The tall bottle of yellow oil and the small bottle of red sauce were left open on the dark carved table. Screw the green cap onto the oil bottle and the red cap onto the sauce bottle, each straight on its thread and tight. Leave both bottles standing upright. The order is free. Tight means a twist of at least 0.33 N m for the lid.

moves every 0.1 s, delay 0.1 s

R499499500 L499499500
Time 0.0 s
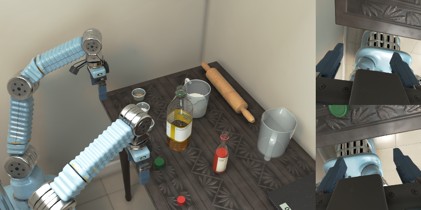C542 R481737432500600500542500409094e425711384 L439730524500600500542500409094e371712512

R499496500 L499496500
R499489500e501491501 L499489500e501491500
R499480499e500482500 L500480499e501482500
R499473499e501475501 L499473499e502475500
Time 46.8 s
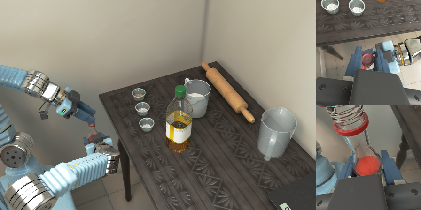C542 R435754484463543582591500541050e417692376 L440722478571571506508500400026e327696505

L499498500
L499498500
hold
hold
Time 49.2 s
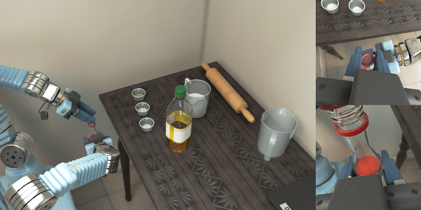C542 R435754484463542582591500541050e417692376 L440722478571571506508500400026e326696505

L499495500
hold
hold
L499501499
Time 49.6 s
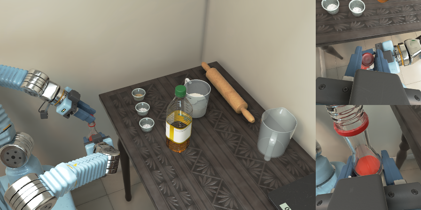C542 R435754484463543582591500541050e417692376 L440721478571571505508500400026e327696505

L499503500
L499505500
L499505500
L499498499
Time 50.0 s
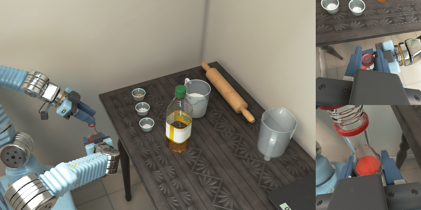C542 R435754484463543582591501541050e417692376 L440723478571570506508500400026e326696505

hold
hold
hold
hold
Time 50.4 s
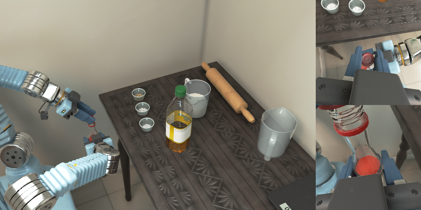C542 R435754484463542582591500541050e417692376 L440722478571571506508500400026e326696505

hold
L499498500
L500497500
L500496500
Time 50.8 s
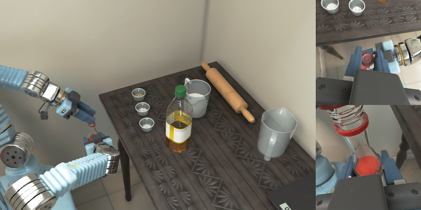C542 R435754484463543582591500541050e417692376 L440722478571571506508500400026e326696505

L500496500
L500498500
L500500499
L500503499
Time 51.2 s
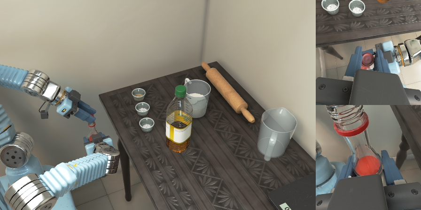C542 R435754484463543582591500541050e417692376 L440722478571571505508500400026e327696505

L499504499
L499505500
L499505500
L499505500
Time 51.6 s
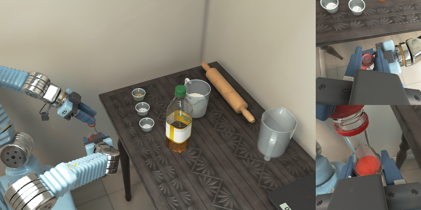C542 R435754484463543582591500541050e417692376 L440724478571571506508500400026e327696505

L499504499
L499504499
hold
L499498500
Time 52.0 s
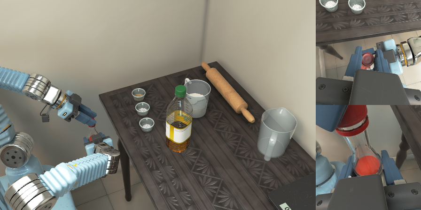C542 R435754483463543582591500541050e417692376 L440725478571571506508500400026e326696505

hold
hold
hold
hold
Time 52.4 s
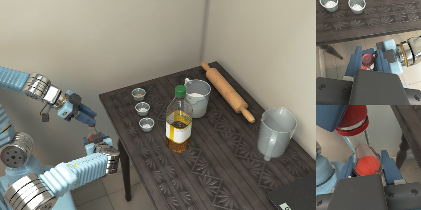C542 R435754484463543582591500541050e417692376 L440725478571571506508500400026e326696505

hold
L499499499500500500517
hold
hold
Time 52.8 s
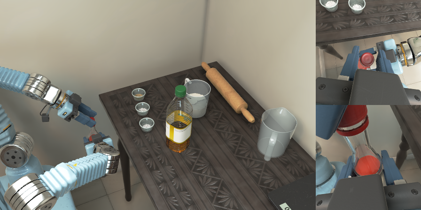C542 R435754484463543582591500541050e417692376 L440725478570571506508500400043e326696505

hold
L499499500499500507500
L498502500498500521500
L498504500498500533500
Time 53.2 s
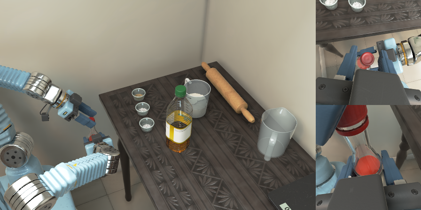C542 R435754484463543582591500541050e417693376 L440725478566575505508500400043e327696506

L497505499497500538500
L495503500495494537500
L494502500493485534500
L495501499493471528500
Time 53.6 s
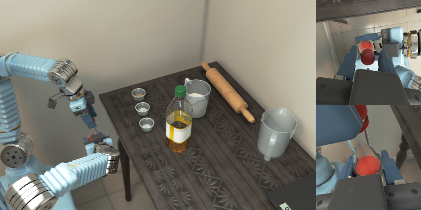C542 R435754484463543582591500541050e417692376 L439727478524597502513499401043e352692509

L497500499495457518500
L497499499497448509500
L497499500498445504500
L499499500499443501500
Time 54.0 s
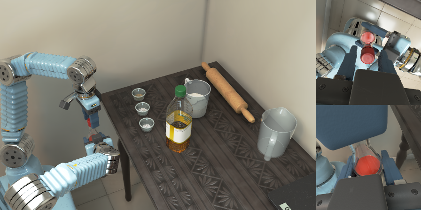C542 R435754483463542582591500541050e417693376 L438728478501600500565500424043e368692509

L500499500500442500500
L499498500500443500500
L499498500500443500500
L499499500500447500500
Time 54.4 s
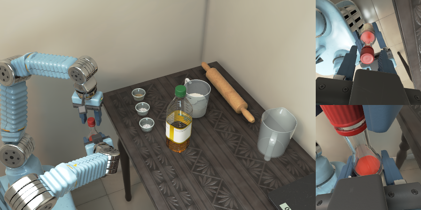C542 R435754483463542582591500541050e417693376 L438728478500600500600500491043e368692508

L499499500500455500500
L499499500500469499500
hold
L499499499500496500500
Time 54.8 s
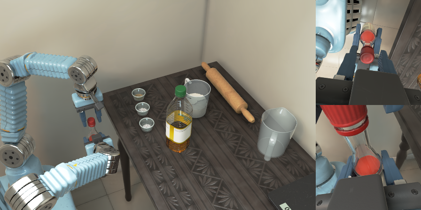C542 R435754483463543582591500541050e417693376 L438728478500600500590500544043e367692508

hold
hold
L499498500500500500460
L499498500500500500460
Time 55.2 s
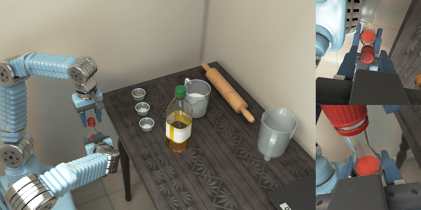C542 R435754483463543582591500541050e417693376 L438728478500600500589500545043e367692508

L499499500501500500462
L500499500
L500499500500502499500
L499499500500513499500
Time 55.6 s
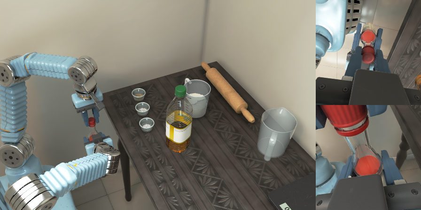C542 R435754484463542582591501541050e417692376 L438728478500600500589500545027e367692508

L498499500500528499500
L498499499500544500500
L499499500500554500500
L499499500500560500500
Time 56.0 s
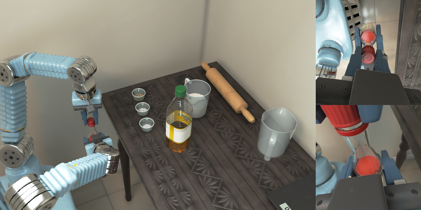C542 R435754483463542582591500541050e417693376 L437728478500600500600500504027e367692508

L499499500500561500500
L499499500501561500500
L499499500501562500500
L499499500500562500500
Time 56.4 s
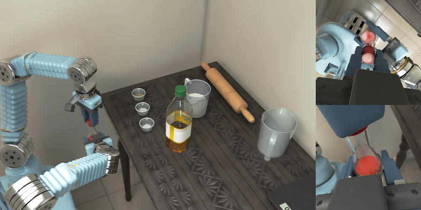C542 R435754484463542583591500541050e417693376 L438728478500600500571500429027e368692509

L499499500500561500500
L499499500500562499500
L499499500500561499500
L499499500501562499500
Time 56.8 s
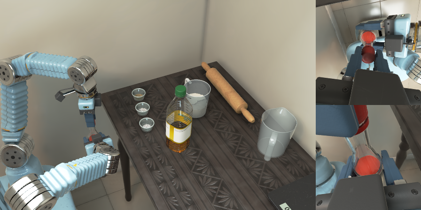C542 R435754484463543582591500541050e417693376 L437728478500600500496500400027e368693510

L499499500501562500500
L499499500501562500500
L500499501500562500500e504502506
L500499501500562499500
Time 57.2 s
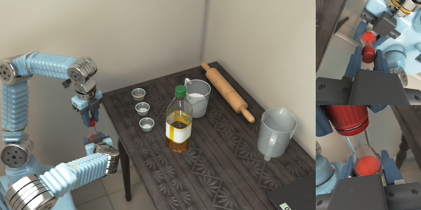C542 R435754484463543583591500541050e417693376 L437728478500600500423500436027e369693510

L500500501500562499500
L499499500501561499500
L500499499501561499500
L500499500501562500500
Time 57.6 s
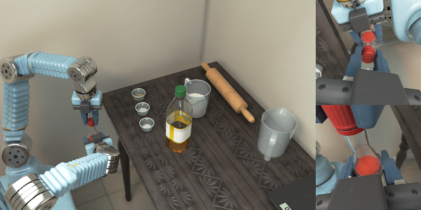C542 R435754484463543582591500541050e417692376 L437728478500600500401500513027e369694512

L500499500500560500500
L499499500500553499500
L499499500500542499500e504503506
L499499500501531499500
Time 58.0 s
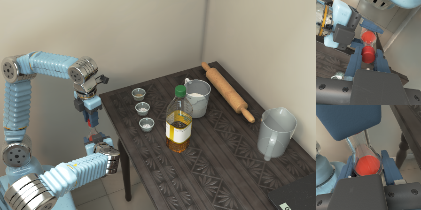C542 R435754484463543583591500540050e417692376 L438728478500600500437500577027e371694514

L500499500500524500500
L499499499500517500500
L500499499500511500500
L499499499500506499500
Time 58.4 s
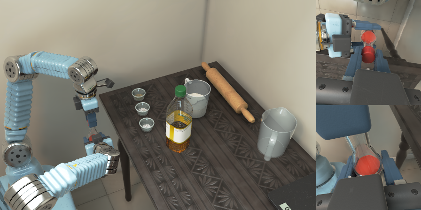C542 R435754483463542583591501541050e417693375 L438728478500600500462500592027e372695516

hold
hold
hold
hold
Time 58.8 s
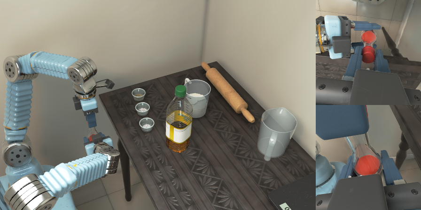C542 R435754483463542583591500541049e417693375 L437728478500600500464500593027e372695516

L500499500500508500500
L500498500500516500500
L500498499500518500500
L499499499500514500500
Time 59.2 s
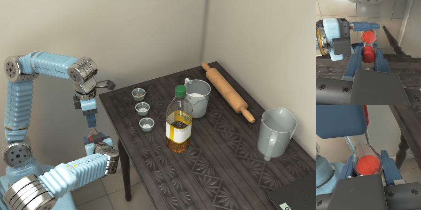C542 R435754483464542583592501540049e417693375 L438728478500600501475499597027e372695516

L499499499499509500500
hold
hold
hold
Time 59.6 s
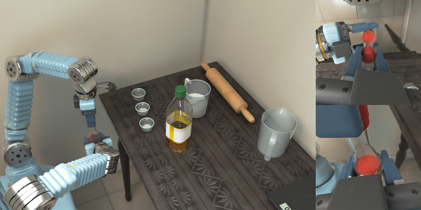C542 R435754483464543583592500540049e417693375 L438728478500600500484500599027e373696516

L500499499500502499521
hold
hold
L499498500
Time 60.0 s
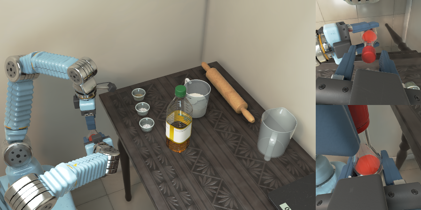C542 R435754484462543582591500541049e417692376 L438729478500600500485500599048e373696516

L498494501500500500500
L498488501500499500500
R500498499 L494481507500494500500
R502496498500501500500 L488477516500487500500
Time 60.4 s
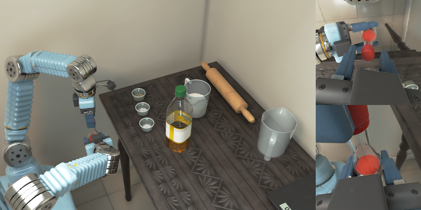C542 R435754483463543582591500541049e417692376 L437726478500600500484500599048e373696516

R507491493500503500500 L479478528500478500500
R515483486500506500500 L472484539500470500500
R525474478500509499500 L467490545500466500500
R532467473500512499500 L467493545500466500500
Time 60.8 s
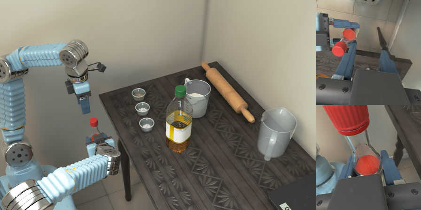C542 R439750480467543584593500536049e416693372 L429719490501600500454501589048e363693514

R537463469500514500500 L472494537501471501500
R539461468500514500500 L480495527501479501500
R541464468500514500500 L489497516501488501500
R543468469500514500500 L495499507
